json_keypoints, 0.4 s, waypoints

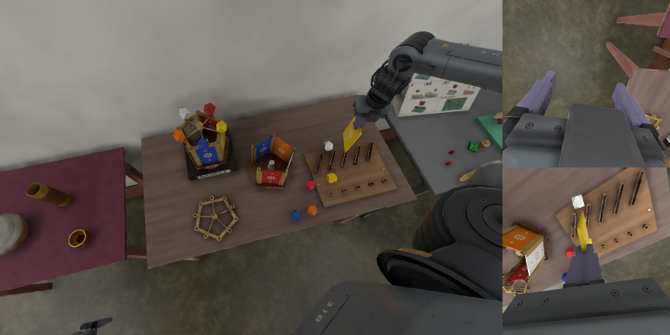R 269 -625 303, 0 -1 -100, -75 -67 0, 3. L 340 399 195, 1 0 -100, 82 -58 0, 94. Base. Camera 203 -41 955, 29 -28 -92, -69 -72 0
{"right": {"points": [268.8, -624.1, 423.1, 277.5, -617.2, 303.1, 260.5, -632.4, 303.1]}, "left": {"points": [339.8, 398.8, 315.4, 387.0, 366.1, 195.5, 293.9, 431.9, 195.2]}, "base": [0.0, 0.0, 0.000]}

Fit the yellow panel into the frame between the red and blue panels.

{"right": {"points": [348.4, -505.1, 436.5, 355.2, -497.3, 316.5, 342.1, -512.5, 316.4]}, "left": {"points": [339.9, 399.0, 315.6, 387.2, 366.3, 195.8, 294.0, 432.0, 195.3]}, "base": [0.1, 0.1, 0.000]}
